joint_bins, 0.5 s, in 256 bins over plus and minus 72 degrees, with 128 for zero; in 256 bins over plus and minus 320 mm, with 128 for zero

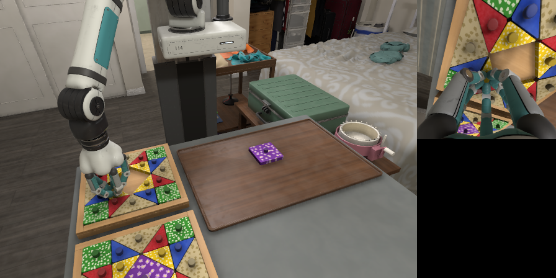R joints 31 58 80 0 42 -100, 595 -319 47, 0 0 -100, 36 93 0, 10, tips 0 -13 146, 12 -4 147, 7 10 147, -8 11 146, -12 -4 147. Torso joints 712. Base. Camera 1124 -172 537, -80 18 -58, 25 97 -4

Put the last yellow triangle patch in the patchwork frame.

128 128 128 128 128 128 33 128 125 128 131 127 129 130 130 129 126 130 129 125 127 129 128 128 128 128
